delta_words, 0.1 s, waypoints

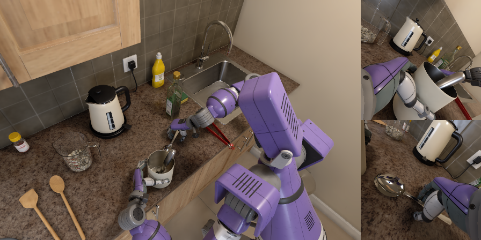R 72 877 637, 0 100 -1, -92 0 40, 34, tips 15 22 124, 23 72 126, 6 71 125, -10 40 66. L -12 814 429, 70 29 65, 68 0 -74, 96, tips 15 21 118, 21 -98 127, 4 -99 126, -13 -98 121. Camera 894, 8 76 65, 99 -10 0

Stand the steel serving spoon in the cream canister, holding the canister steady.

R down 1 tipaway 0 open 1t500500500i500500500m500500500r500500500 L right 0 tipaway 0 close 7t500495502i500503501m500500500r500498500
